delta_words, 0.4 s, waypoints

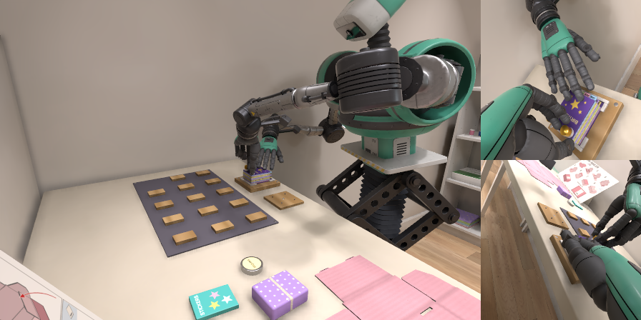R 110 361 978, -6 96 -28, -19 -29 -94, 29, tips 55 104 74, 27 141 100, 4 153 102, -18 145 97, -40 124 84. L 36 298 842, 1 100 2, -1 2 -100, 19, tips 15 -30 125, 24 -64 125, 6 -65 125, -10 -40 66, -22 -39 60. Base. Camera 362, 0 31 95, 100 1 0

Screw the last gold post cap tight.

R right 1 down 7 away 2 tipaway 3 tipright 1 close 15t500500500i500502497m500482516r501499501l500500500 L right 1 away 1 ccw 29 close 1t500500500i500500500m500500500r500500500l500500500 B500500500
